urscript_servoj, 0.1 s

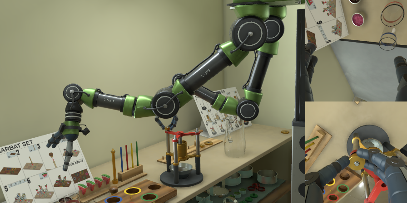R joints -15 9 111 8 -81 168, 541 -83 245, -1 -1 -100, -88 -47 1, 15, tips 0 -18 143, 12 9 145, -12 18 146. L joints 20 45 58 -27 -101 -46, 727 505 276, 47 14 -87, -80 49 -35, 126, tips 0 75 145, 12 -74 147, -12 -74 147. Torso joints 752. Base. Camera -213 1584 744, 44 -88 -20, -90 -43 -5
servoj([-0.2612, 0.1575, 1.9418, 0.1452, -1.4211, 2.9374]) # right
rq_move(224) # right
set_thumb([0.000, -0.018, 0.143]) # right
set_index([0.012, 0.009, 0.145]) # right
set_middle([-0.012, 0.018, 0.146]) # right
servoj([0.3504, 0.7892, 1.0071, -0.4765, -1.7692, -0.8092]) # left
rq_move(0) # left
set_thumb([0.000, 0.075, 0.145]) # left
set_index([0.012, -0.074, 0.147]) # left
set_middle([-0.012, -0.074, 0.147]) # left
set_torso([0.752])
set_base([0.000, 0.000, 0.0000])

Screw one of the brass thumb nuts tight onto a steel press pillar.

servoj([-0.2646, 0.1592, 1.9408, 0.1391, -1.4223, 2.9454]) # right
rq_move(254) # right
set_thumb([0.000, 0.004, 0.133]) # right
set_index([0.012, -0.006, 0.138]) # right
set_middle([-0.012, -0.007, 0.135]) # right
servoj([0.3511, 0.7918, 1.0004, -0.4758, -1.7659, -0.8082]) # left
